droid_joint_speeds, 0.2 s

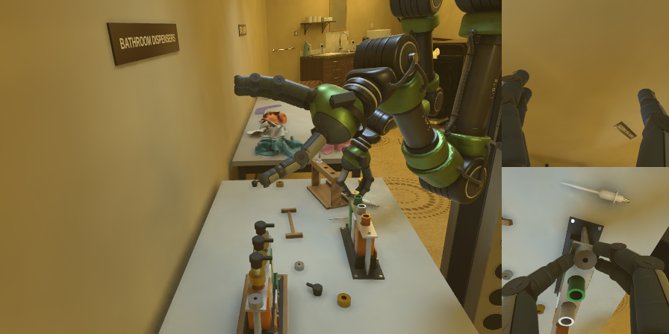R joints -49 -31 128 -20 -63 -148, 264 -57 149, -2 -1 -100, -93 -36 2, 22, tips 0 -22 143, 12 17 145, -12 18 146. L joints 35 3 141 -11 -86 -46, 511 495 521, 96 28 -8, -25 64 -73, 126, tips 0 75 145, 12 -74 147, -12 -74 147. Torso joints 788. Base. Camera 467 962 653, 11 -92 -37, -99 -9 -7

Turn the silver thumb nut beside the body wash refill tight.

[0.12, -0.03, 0.01, 0.31, 0.15, -0.50, 0.85, 0.000, 0.000, 0.000, 0.000, 0.000, 0.000, 0.000, 0.000, 0.000, -0.01, 0.00, 0.00, -0.01, 0.00, 0.00, 0.00, 0.000, 0.000, 0.000, 0.000, 0.000, 0.000, 0.000, 0.000, 0.000, 0.000, 0.000, 0.000, 0.00]
